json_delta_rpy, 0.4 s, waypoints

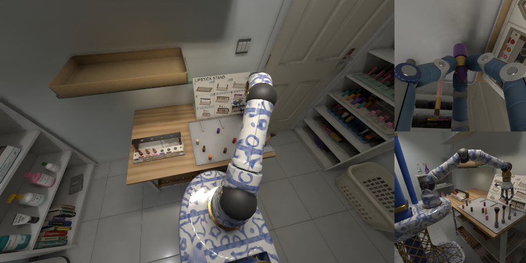R 597 -309 117, 6 -6 -100, 94 -34 7, 10, tips 0 -13 146, 13 7 146, -10 6 147. Base. Head -11 54. Camera 12 136 771, 58 -12 -80, -20 -98 0

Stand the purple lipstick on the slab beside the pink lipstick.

{"arm": {"position": {"x": -23.8, "y": 88.4, "z": 33.2}, "rotation": {"roll": 0.2, "pitch": 0.4, "yaw": 0.1}, "grip": 0.00, "thumb": {"thumb_x": 0.0, "thumb_y": 9.0, "thumb_z": -5.1}, "index": {"index_x": -12.0, "index_y": -6.0, "index_z": -7.0}, "middle": {"middle_x": 12.1, "middle_y": -7.0, "middle_z": -7.1}}, "head": {"pan": 0.1, "tilt": 0.0}}
